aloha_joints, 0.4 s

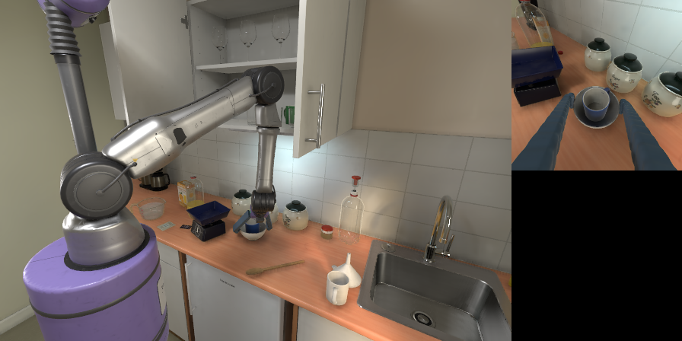R joints -14 61 124 -58 -47 -6, 618 408 961, 18 68 -71, 97 -25 0, 154. Torso joints 430. Camera 170 -664 1652, 38 87 -30, 92 -40 0
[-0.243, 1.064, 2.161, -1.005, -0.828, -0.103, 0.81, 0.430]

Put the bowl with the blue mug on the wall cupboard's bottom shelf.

[-0.244, 1.012, 2.184, -1.028, -0.812, -0.069, 0.72, 0.430]
